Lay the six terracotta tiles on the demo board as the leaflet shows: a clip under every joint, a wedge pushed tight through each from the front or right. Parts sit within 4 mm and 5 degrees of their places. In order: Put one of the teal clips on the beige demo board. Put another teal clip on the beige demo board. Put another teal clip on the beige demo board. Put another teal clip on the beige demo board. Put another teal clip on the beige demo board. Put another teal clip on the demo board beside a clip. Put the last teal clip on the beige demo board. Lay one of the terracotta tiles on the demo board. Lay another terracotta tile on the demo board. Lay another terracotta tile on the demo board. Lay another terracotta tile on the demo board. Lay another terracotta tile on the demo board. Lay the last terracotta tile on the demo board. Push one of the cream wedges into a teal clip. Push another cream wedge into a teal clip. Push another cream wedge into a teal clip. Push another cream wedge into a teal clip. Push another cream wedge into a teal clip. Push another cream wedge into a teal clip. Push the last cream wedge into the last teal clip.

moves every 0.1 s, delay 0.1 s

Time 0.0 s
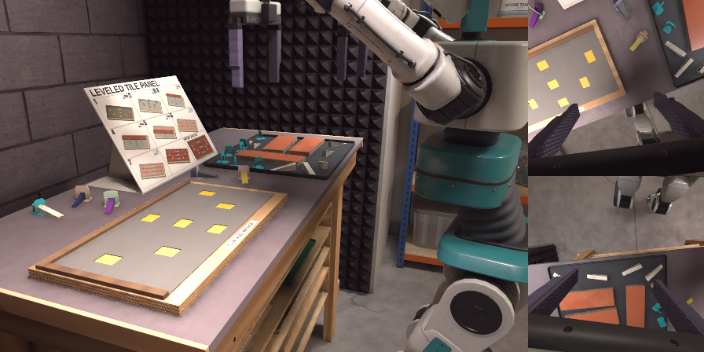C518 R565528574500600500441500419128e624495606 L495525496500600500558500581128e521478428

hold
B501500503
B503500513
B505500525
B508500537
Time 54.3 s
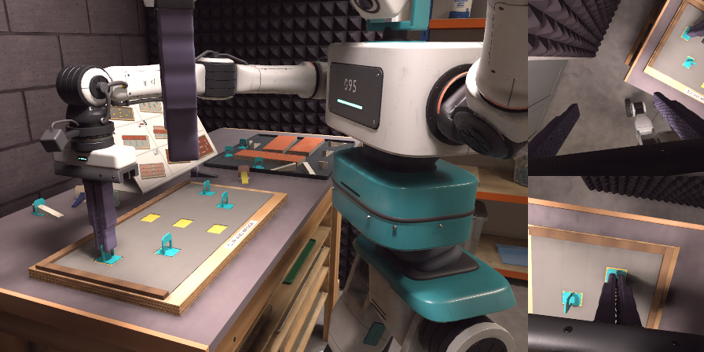C518 R432584412500600500407500537003e474520474 L478525353500600500476500597128e546478329

R500501500500501500500
hold
hold
R500501500500500500531
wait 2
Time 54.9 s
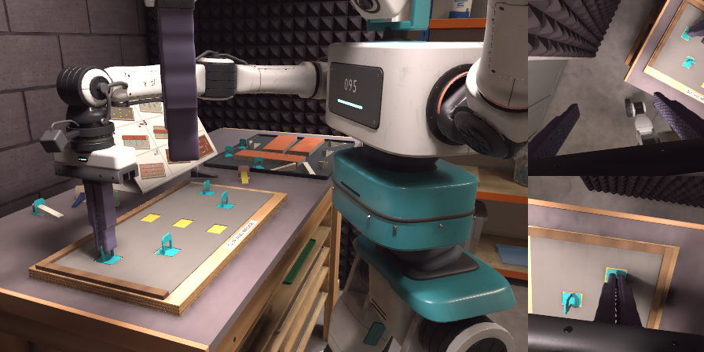C518 R432584412500600500407500537003e474520474 L478525353500600500476500597128e546478329

hold
hold
hold
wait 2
R500495500
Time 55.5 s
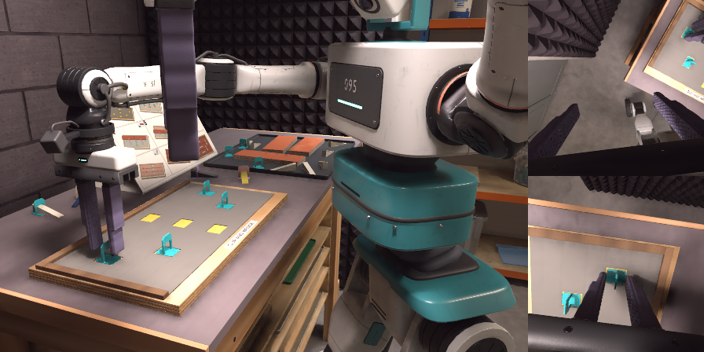C518 R432585412500600500407500537034e474520474 L478525353500600500476500597128e546478329

R501489501
R503483506500501500500
R505481513500502500503
R509486524500504500500
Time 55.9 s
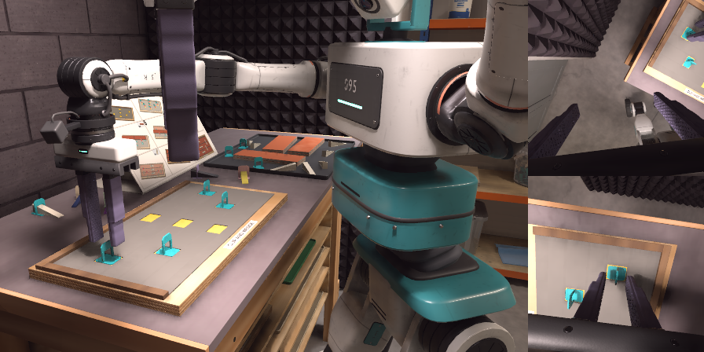C518 R433579413500600500408500538034e472516479 L478525353500600500476500597128e546478329

R514493535500506499506
R518498545500507499500
R521500551500508499500
R523500554500509499500
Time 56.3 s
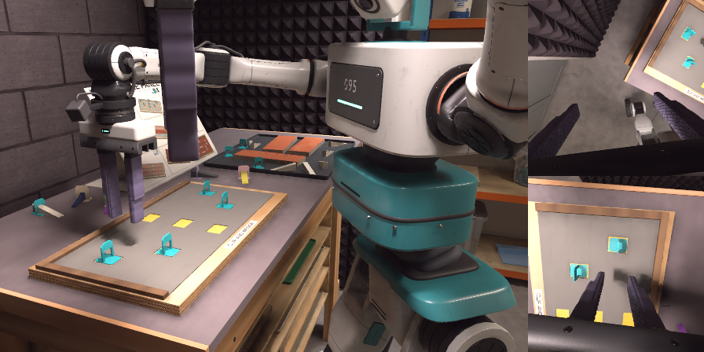C518 R438576427499600500411499545040e469515496 L478525353500600500476500597128e546478329

R523500554500509499500
R522500554500509499500
R522500554501509499500
R523500555501509498500e520500552
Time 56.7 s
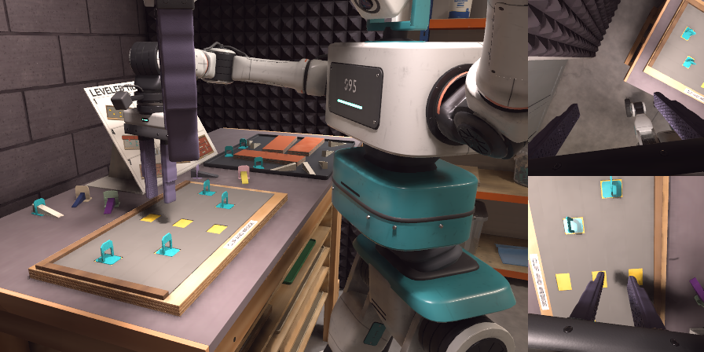C518 R450576454499600499419499559040e474516529 L478525353500600500476500597128e546478329

R523500555501509498500e525500552
R523501555501509499500e530502551
R523501554501509499500
R523500554501509499500
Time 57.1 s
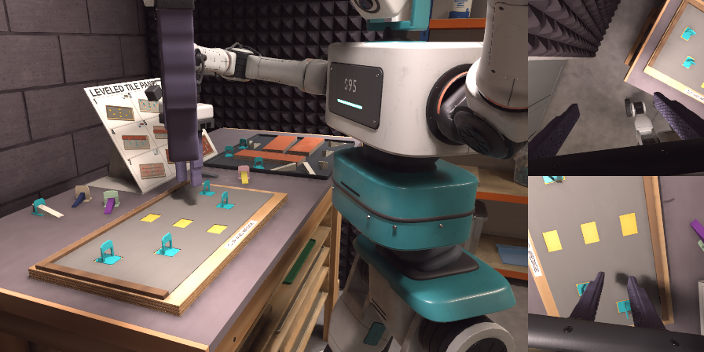C518 R460576478499600499428500569040e487517552 L478525353500600500476500597128e546478329

R522500555500509499500
R522501555500509499500
R522501555501509499500
R522500554501508499500
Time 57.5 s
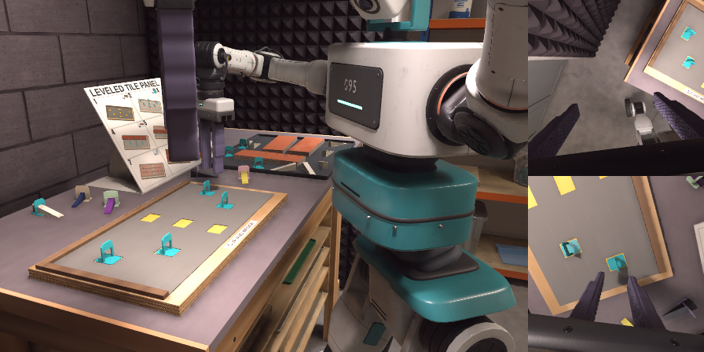C518 R470576502499600499438500578040e510521570 L478525353500600500476500597128e546478329

R522500554501508499500
R522500555501509499500
R522500555501509499500
R522500555501509499500e558512507
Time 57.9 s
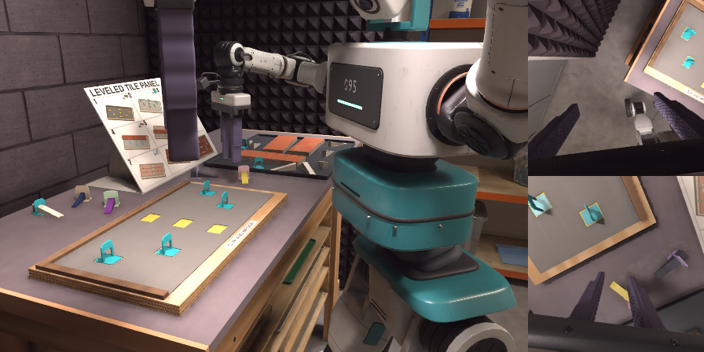C518 R480576527499600499449500586040e537525579 L478525353500600500476500597128e546478329

R522500554501509500500
R521501551500509500500e552502498
R520501548500508499500e546488496
R516503539501506499500e536482493
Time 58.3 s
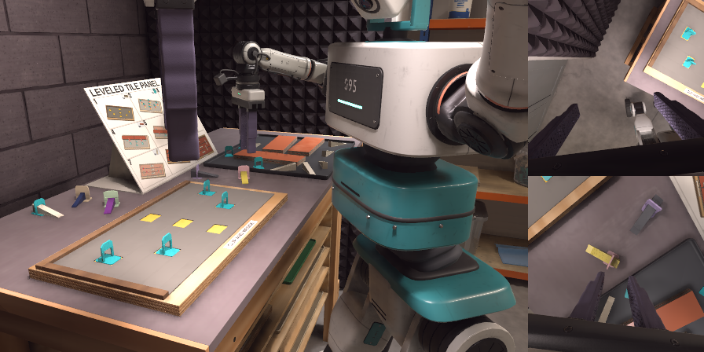C518 R490577550499600499461501592040e560525578 L478525353500600500476500597128e546478329

R511506529501504500500e525488495
R506507518501503500500e513493496
R503506508e505499499
R501503502e502502500
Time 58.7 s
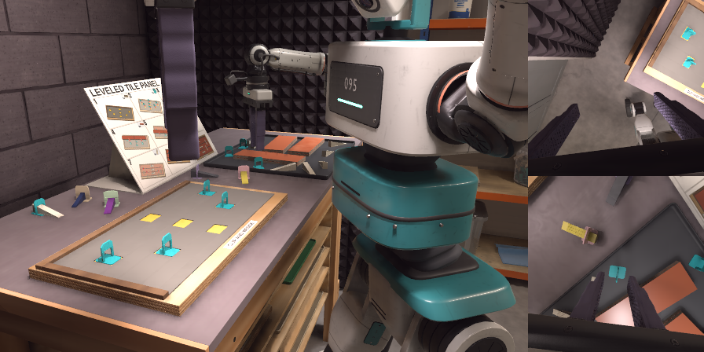C518 R495579561500600499467501594040e567522576 L478525353500600500476500597128e546478329

hold
hold
R500500500
hold
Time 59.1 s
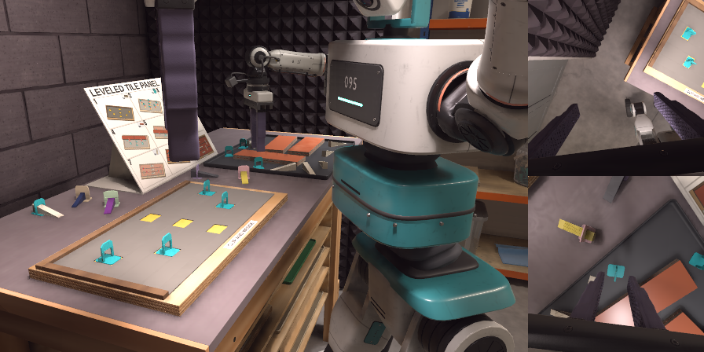C518 R495580561500600500467500594040e568522576 L478525353500600500476500597128e546477329

hold
R500502500500500500484
R500505500
R501510500
R500513500
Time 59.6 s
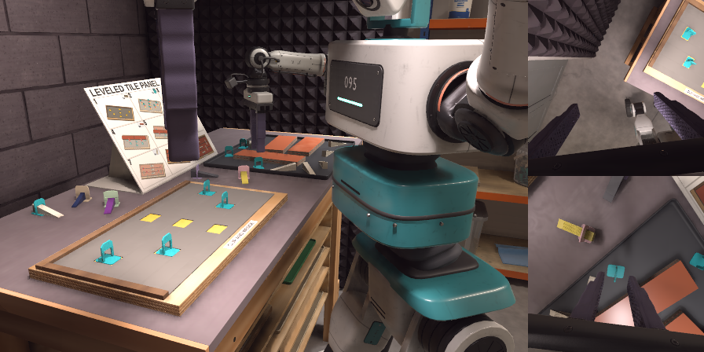C518 R495581561500600500467500594040e568522576 L478525353500600500476500597128e546477329

R500515500
R500514500
R500510500
R500506500
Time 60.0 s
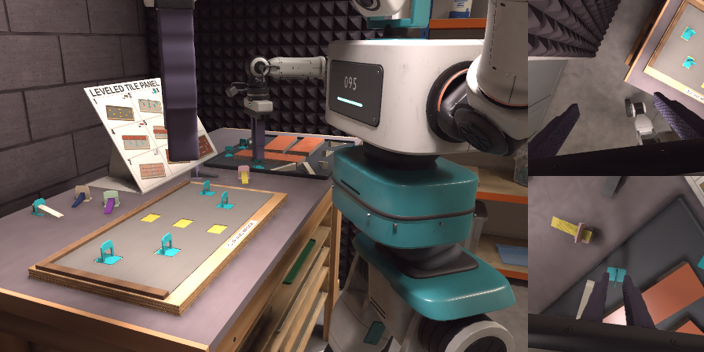C518 R495587561500600500467500594024e568521576 L478525353500600500476500597128e546477329

R500503500
R500501500
hold
R500500500500500500476
hold
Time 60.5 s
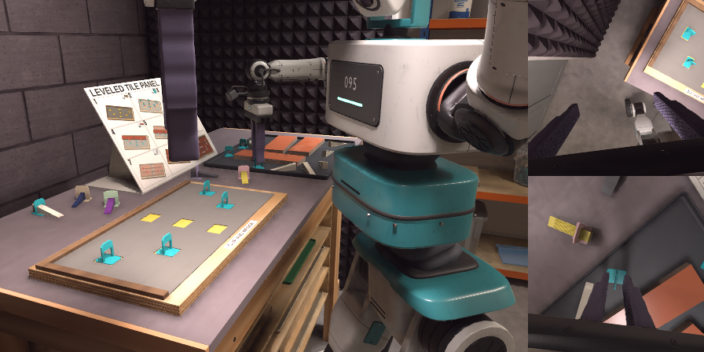C518 R495589561500600500467500594024e568521576 L478525353500600500476500597128e546477329

hold
hold
hold
hold
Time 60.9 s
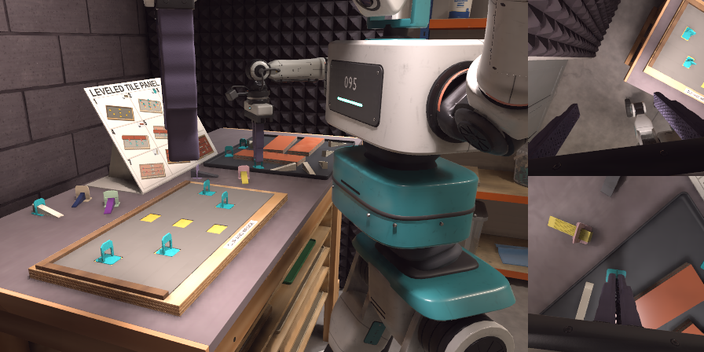C518 R495589561500600500467500594003e568521576 L478525353500600500476500597128e546477329

R500499500
R500496500
R500491500
R500484500e498502500
R500477500e497504501
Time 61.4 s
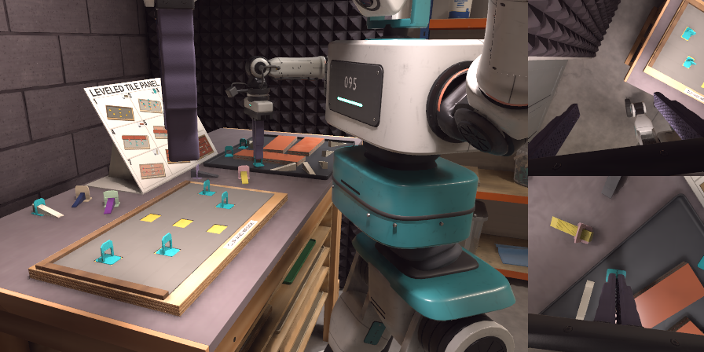C518 R495584561500600500467500594003e568522576 L478525353500600500476500597128e546477329

R500474500e496500501 Le500498500
R500475500e496493501 Le500499501
R500482499e497490500
R500489500e498492500
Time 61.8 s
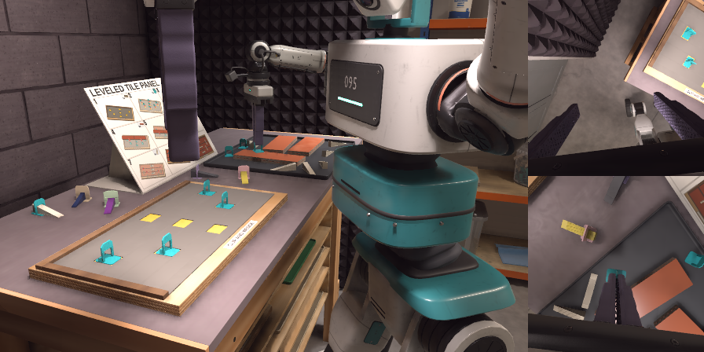C518 R495574561500600500467500594003e567519576 L478525353500600500476500597128e546478329

R500495500
hold
R500500500
hold
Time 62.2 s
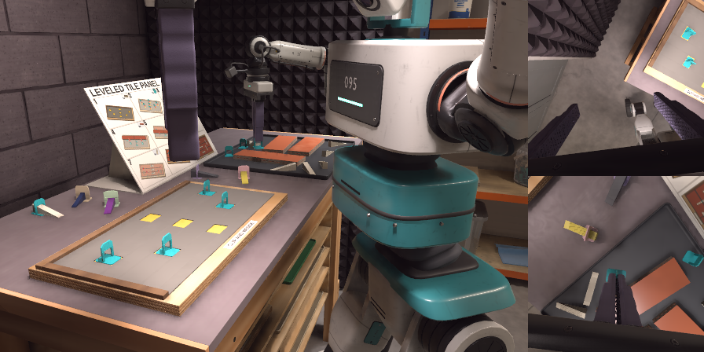C518 R495573561500600500467500594003e567519576 L478525353500600500476500597128e546477329

R499500499
R497500496500501500500
R493500491500502500500
R486500481500504500500
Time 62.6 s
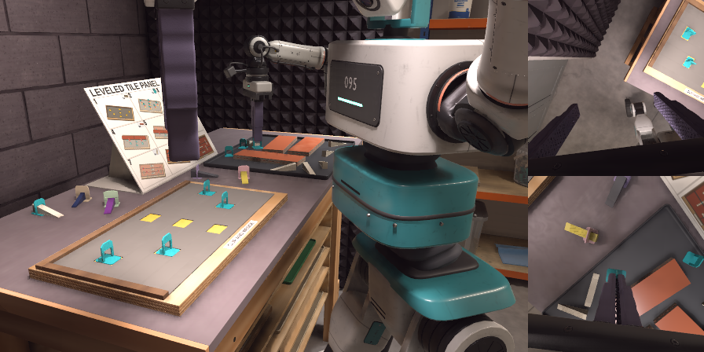C518 R493573559500600500468500595003e565518577 L478525353500600500476500597128e546477329

R480500471500506500500
R475501462500507500500
R472501455500509500500
R472500451500509500500
